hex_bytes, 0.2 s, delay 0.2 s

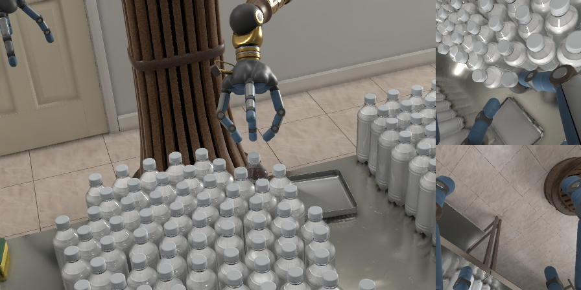R -648 817 1828, 0 100 0, 96 0 29, 195, tips 0 -110 179, 109 0 179, 0 109 179, -109 0 179. L 13 910 1421, -1 75 -66, -100 0 2, 47, tips 0 34 179, 144 0 159, 0 -33 179, -146 0 157. Camera 1144, -4 55 84, 100 8 0

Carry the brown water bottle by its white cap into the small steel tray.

8008008008008008000008008008008008008008008008008008008007E8802893800800800C19800800800800800800800800800800800800
